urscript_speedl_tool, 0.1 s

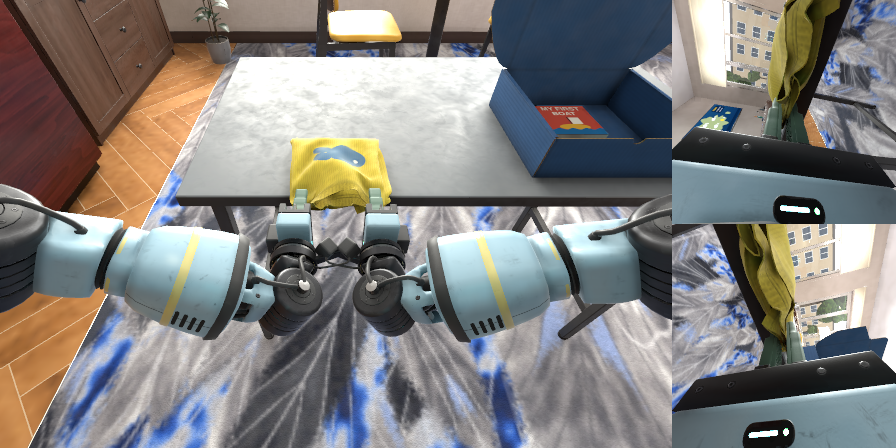R 68 408 417, 1 4 100, 0 -100 4, 8. L -61 409 416, 1 6 100, 0 100 -6, 8. Base. Head 0 49. Camera 421, 0 75 66, 100 0 0

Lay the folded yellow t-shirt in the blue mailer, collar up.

speedl(in_tool([0.007, 0.095, 0.014, 0.32, 0.01, 0.00]), a=5) # right
rq_move(243) # right
speedl(in_tool([0.000, -0.097, 0.012, -0.29, 0.01, 0.01]), a=5) # left
rq_move(243) # left
set_base([0.000, 0.000, 0.00])
set_head([0.00, 0.00])
